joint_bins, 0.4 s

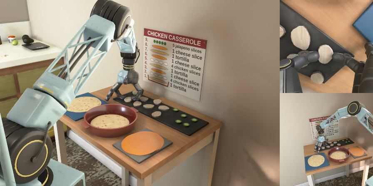R joints 3 53 25 74 -21 58 -85, 862 162 878, -1 3 -100, -32 95 3, 31, tips 0 -30 158, 30 108 169, 0 25 160, -30 108 169. Torso joints 457. Base. Camera -273 -534 1496, 80 44 -40, 49 -87 2

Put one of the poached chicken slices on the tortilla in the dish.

129 125 129 128 129 131 128 27 128 129 128 128 128 128 128 128 128 128 128 128 128 128 128 128
